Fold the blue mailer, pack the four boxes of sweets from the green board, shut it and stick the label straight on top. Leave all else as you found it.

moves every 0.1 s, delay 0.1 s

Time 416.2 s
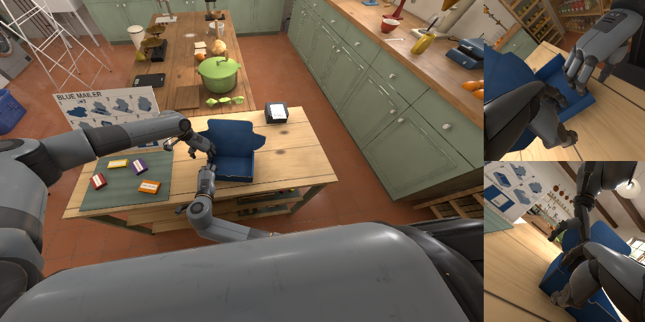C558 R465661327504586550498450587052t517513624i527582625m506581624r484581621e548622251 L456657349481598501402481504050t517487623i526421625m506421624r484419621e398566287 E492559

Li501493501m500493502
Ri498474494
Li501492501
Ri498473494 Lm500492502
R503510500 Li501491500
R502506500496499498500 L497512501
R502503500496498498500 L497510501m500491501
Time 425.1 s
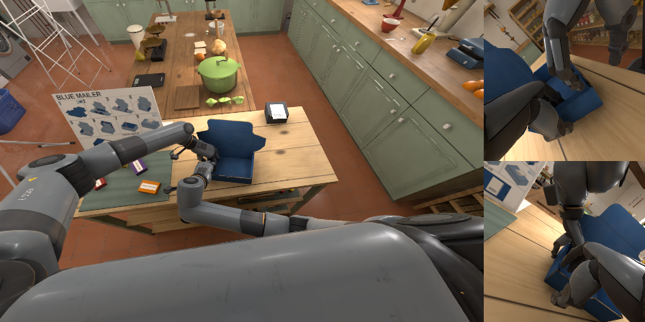C558 R462658326500599514511486598052t517512624i527581624m506581624r484581621e544620264 L463671350499600500400499507016t517470623i525437625m506437624r486436621e406579286 E492559

hold
Lt500495500i499506499m500504500r501506500
hold
Li499505500m500505500r500503500
Ri500501501 Li500499500m500502500r500499499
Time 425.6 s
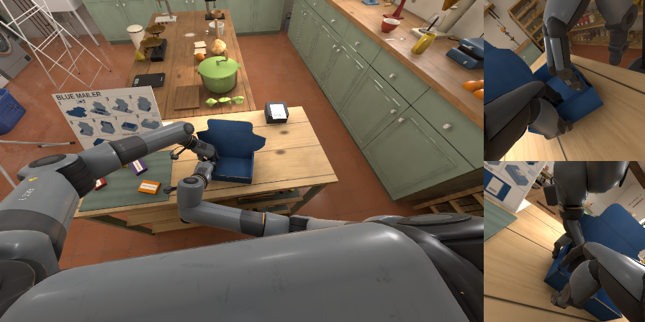C558 R462658326500599514511486598052t517512624i527581624m506581624r484581621e544620264 L463671350499600500400499507009t517466624i525441625m506440625r486440622e406579286 E492559

Lt500497499i500501499m500500499r500503499
Lt501494498i500503499m500501499r500502499
Li500504499
hold
Lt500495499m500502499
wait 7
R502508503492500500500i500502500e500499507
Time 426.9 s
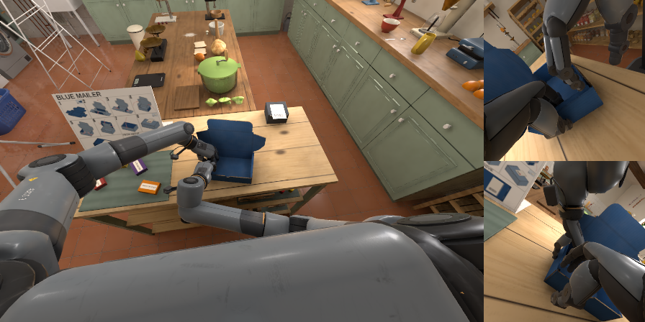C558 R462658326500599515511486598052t517512624i527581625m506581624r484581621e544620264 L463671350499600500400499507008t517465623i525441625m506440624r486439621e406579287 E492559

R502508504487500500500e500497513
R502508504486500500500e498497511 L500502502499500501500
R503509503486500500500
L500502501500500501500
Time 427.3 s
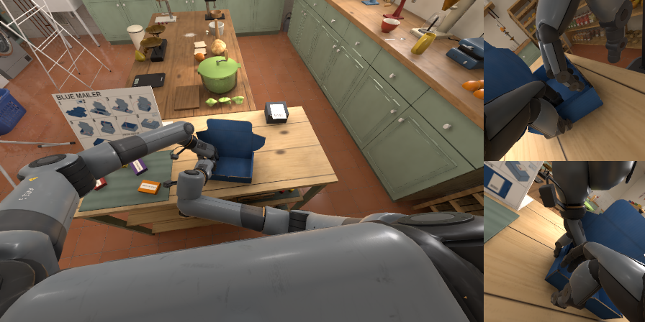C558 R462657326498600500510500599052t517512624i527580624m506581624r484581621e544618268 L463671350498600500400498507008t517465623i525441624m506440624r486440621e406579287 E492559

R502512501494500498500 L500503501500500501500
L499503501500500501500
L499503501500500501500
R502513500496500499500
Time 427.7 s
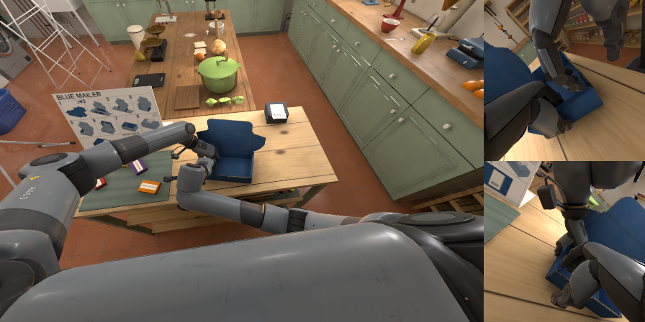C558 R462656327498600498511502599051t517512624i527580624m506581624r484581621e543618268 L463671351497600500400497507007t517465623i525442624m506440624r486440621e406579287 E492559

Ri500503501
hold
Ri500504501
Lt502492498i500505499m500503500r500501500
Lt502486495i499508497m500504499
L499503501499500501500t503481493i499511496m500505498r500502499
Ri500505501 L499504501m500505498r500503499
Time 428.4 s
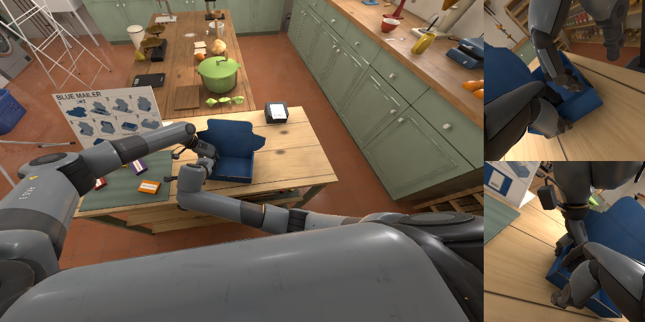C558 R462656327497600498511502599051t517512624i527580624m506581624r484581621e543618268 L463671350496600501400496507006t517464623i524442624m506441624r486440621e406579288 E492559

L499504501500500501500
Lm500505498r500502500
hold
hold
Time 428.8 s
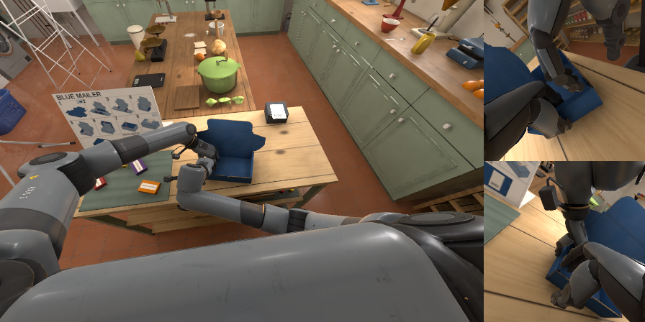C558 R462656327497600498511502599052t517512624i527580625m506581624r484581621e543618268 L463671351495600501400495508006t517464623i524442624m506441624r486440621e406579288 E492559

Lt502486495i499508497m500504499
Ri500505501 Lt502490497i500506498m500503499r500501500
L499504501499499501500t502492498i500505499m500502500
Ri501506501 Lt501493498i500504499
L499504501t501494499i500503499m500501500
Lt501495499
Li500502499
Lt501496499
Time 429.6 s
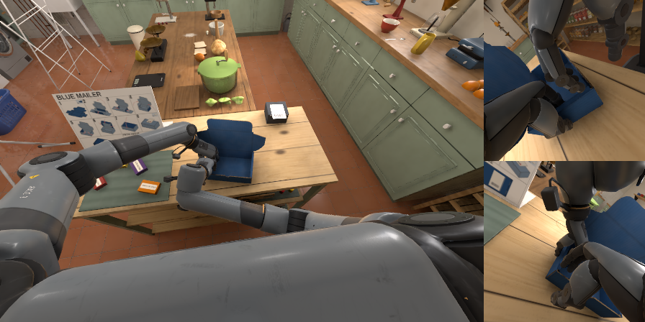C558 R462656327497600498511502599052t517512624i527580625m506581624r484581621e543618268 L463671351494600501400494507008t517466624i524442624m506441625r486440621e406578288 E492559

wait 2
R502512501 L499503501499500499500t501498500i500501500
R502510501 Lt500499500i500500501m500501500r500500501
R502509501 L499502501500500499500t500501500i500499500m500499500r500499500
R502508501i501506500 L498502501500500499500t500501500i500498500m500498500r500498500
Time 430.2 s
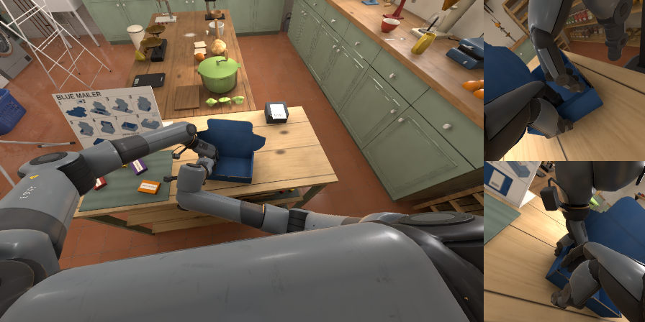C558 R462656326498600497510503599052t517512624i527581625m506581624r484581621e544618268 L463671350495600501400495507010t517467624i525441625m506440625r486439622e406578287 E492559

R502507501e500499504 L499501501499500498500t500502500i500497500m500497500r500497499
R502506501e501498507 Lt500503500i500497500m500497500r500497500
L500500502500500499500r500498500
L500500501500500499500
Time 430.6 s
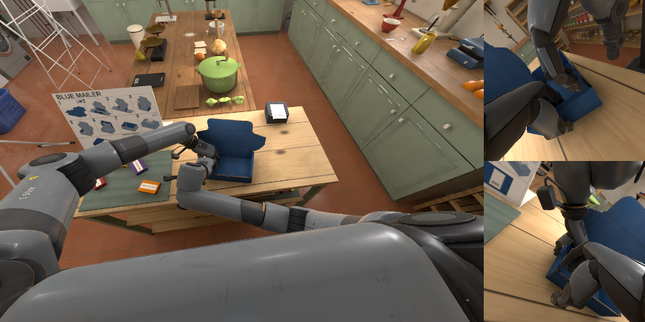C558 R462656326498600496510504599052t517512624i527582625m506581624r484581621e544618269 L463671350497600500400497507016t517470624i525438625m506437625r486436621e406579287 E492559

hold
Lr500501499
hold
Ri500504500
Lm500501500
R502507500
R502508500
R502510500
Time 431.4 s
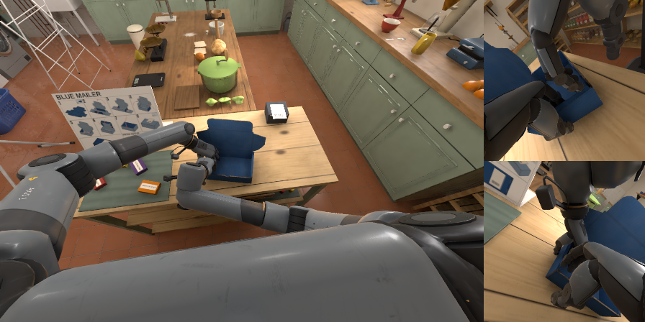C558 R462656326498600496510504599052t517512624i527582625m506581624r484581621e544618269 L463671350498600500400498507016t517470624i525438625m506437625r486437621e406579287 E492559

R502511501
R503512501i500503500
R503513500
R503513500 L499501502
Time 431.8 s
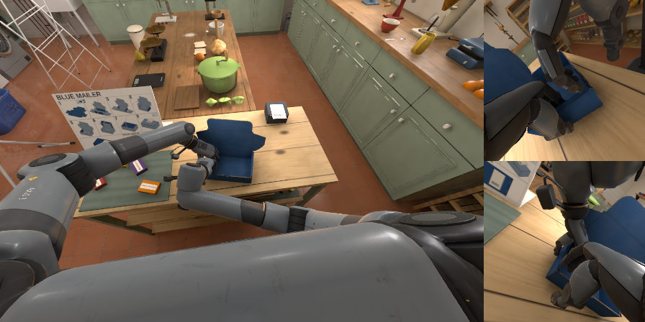C558 R462656327498600498510503599052t517512624i527581624m506581624r484581621e544618270 L463671350498600500400498507016t517470624i525438625m506437625r486437621e406579287 E492559

Ri500503501
hold
hold
Ri500503502 L498499502500500501500t500504500i500495500m500495500r500495500
L497496503t500510500i501490500m500490500r499490500
